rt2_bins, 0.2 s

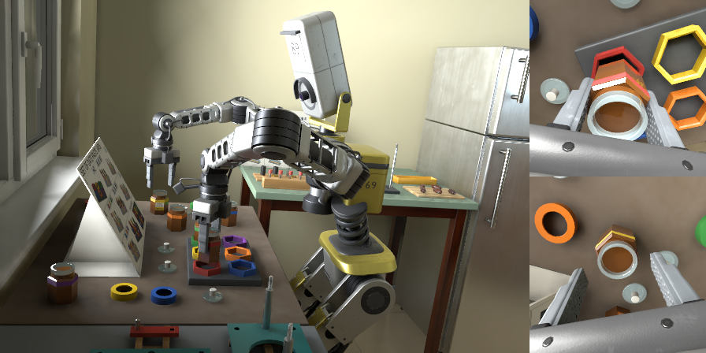R 488 -352 105, 0 0 -100, -83 -56 0, 70. L 348 151 92, 0 0 -100, -49 -87 0, 52. Base. Camera 438 1290 544, -18 -96 -23, -98 16 10

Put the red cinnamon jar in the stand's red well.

0 128 128 128 128 128 128 93 129 129 127 128 128 128 162 128 128 128
